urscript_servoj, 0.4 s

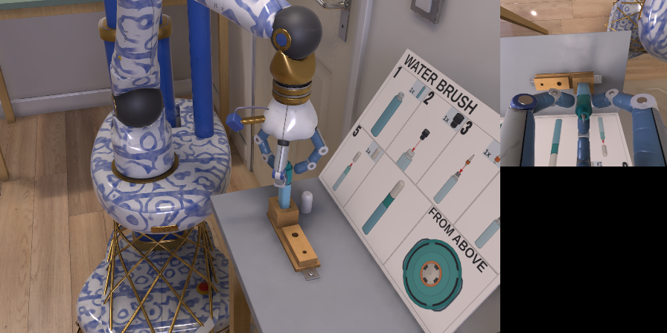R joints -14 15 28 90 -7 78 -113, 410 260 109, 0 -1 -100, -91 41 0, 29, tips 0 -23 132, 19 11 132, -19 11 132. Torso joints 319. Base. Camera 1104 88 633, -80 13 -58, 15 99 1
servoj([-0.2497, 0.2604, 0.4830, 1.5632, -0.1252, 1.3554, -1.9720])
rq_move(203)
set_thumb([0.000, -0.023, 0.132])
set_index([0.019, 0.011, 0.132])
set_middle([-0.019, 0.011, 0.132])
set_torso([0.319])
set_base([0.000, 0.000, 0.0000])

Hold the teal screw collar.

servoj([-0.2465, 0.2607, 0.4868, 1.5648, -0.1260, 1.3539, -2.0041])
rq_move(209)
set_thumb([0.000, -0.020, 0.132])
set_index([0.017, 0.010, 0.132])
set_middle([-0.017, 0.010, 0.132])
